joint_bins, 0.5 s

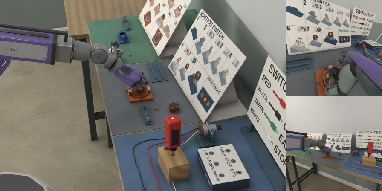R joints -17 77 42 -6 -32 47, 678 208 47, 15 42 -89, 95 -31 1, 21, tips 16 20 105, 17 76 106, 6 37 87, -9 31 78, -18 32 70. Torso joints 697. Base. Camera 1029 -1370 1153, -17 79 -58, 98 19 -3

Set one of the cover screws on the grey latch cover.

135 144 147 94 84 116 19 128 131 127 129 121 127 128 128 127 128 128 127 128 128 127 128 128 128 128
